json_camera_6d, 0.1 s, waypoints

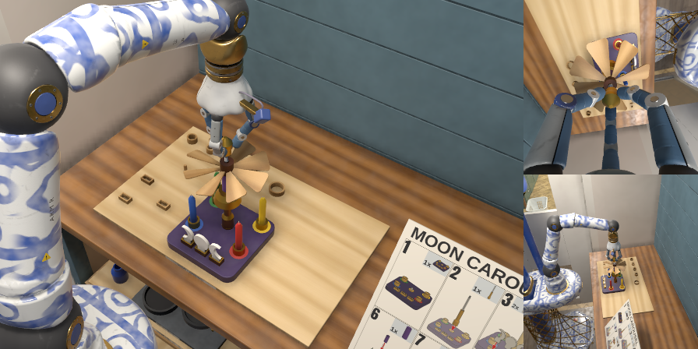R -64 -57 962, -3 70 71, -97 15 -18, 21, tips 0 -18 146, 16 9 146, -17 10 146. Camera 921, 3 -69 -72
{"arm": {"position": [-0.064, -0.057, 0.962], "rotation": [0.233, 0.700, -0.675, -0.972, 0.146, -0.185], "gripper": 0.021, "thumb": [0.000, -0.018, 0.146], "index": [0.016, 0.009, 0.146], "middle": [-0.017, 0.010, 0.146]}}

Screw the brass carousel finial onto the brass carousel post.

{"arm": {"position": [-0.063, -0.045, 0.975], "rotation": [0.233, 0.717, -0.657, -0.972, 0.160, -0.170], "gripper": 0.007, "thumb": [0.000, -0.008, 0.142], "index": [0.005, 0.003, 0.140], "middle": [-0.005, 0.002, 0.140]}}
